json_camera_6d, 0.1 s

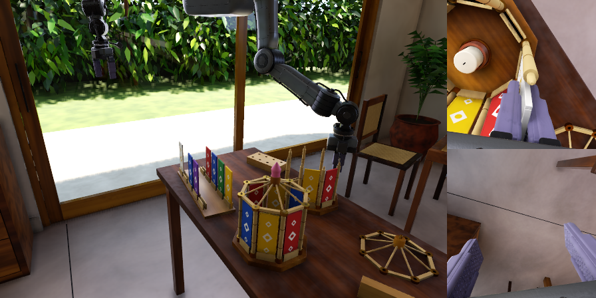R -558 -349 1332, -1 93 38, 84 21 -50, 94. L 418 69 1035, -1 92 39, 95 13 -28, 8. Base. Camera 600, 1 -93 -38
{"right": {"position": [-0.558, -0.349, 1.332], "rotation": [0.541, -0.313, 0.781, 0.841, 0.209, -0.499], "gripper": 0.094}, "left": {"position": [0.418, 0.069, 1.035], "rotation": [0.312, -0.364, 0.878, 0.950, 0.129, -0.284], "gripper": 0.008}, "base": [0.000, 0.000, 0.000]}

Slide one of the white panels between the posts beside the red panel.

{"right": {"position": [-0.558, -0.349, 1.332], "rotation": [0.541, -0.313, 0.781, 0.841, 0.209, -0.499], "gripper": 0.094}, "left": {"position": [0.419, 0.082, 1.040], "rotation": [0.311, -0.362, 0.879, 0.950, 0.123, -0.286], "gripper": 0.000}, "base": [0.000, 0.000, 0.000]}
